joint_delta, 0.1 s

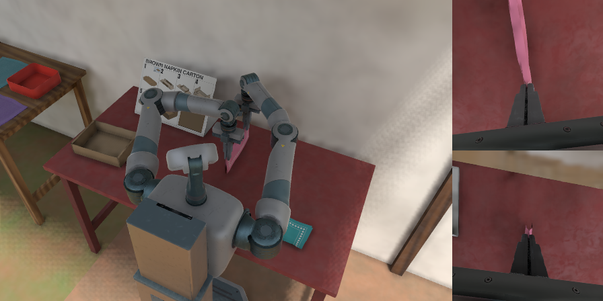R joints 99 -8 -89 44 -84 96 -129, 717 103 906, 0 0 -100, 3 -100 0, 2. L joints 97 31 -82 118 101 -97 91, 496 96 905, 0 -1 -100, 4 -100 1, 2. Torso joints 548. Base. Camera -619 -412 2158, 64 30 -70, 44 -90 2

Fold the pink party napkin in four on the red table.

R500500500500500500500498 L500500500500500500500498 B500500500
